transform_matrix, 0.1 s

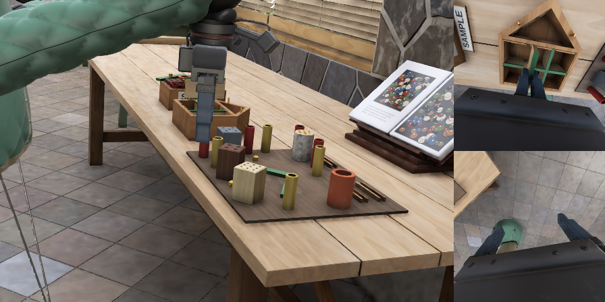R 638 -539 1077, 0 0 -100, 0 -100 0, 110. L 618 497 943, 0 0 -100, 29 -96 0, 7. Camera 662 -1407 1310, 1 95 -30, 100 1 9
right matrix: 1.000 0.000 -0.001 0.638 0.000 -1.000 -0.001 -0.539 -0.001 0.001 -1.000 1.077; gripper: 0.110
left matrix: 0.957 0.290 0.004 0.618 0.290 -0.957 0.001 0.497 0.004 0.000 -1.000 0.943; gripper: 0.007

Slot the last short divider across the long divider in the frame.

right matrix: 1.000 0.000 -0.002 0.638 0.000 -1.000 -0.001 -0.539 -0.002 0.001 -1.000 1.077
left matrix: 0.949 0.315 0.004 0.611 0.315 -0.949 0.000 0.506 0.004 0.001 -1.000 0.931; gripper: 0.000
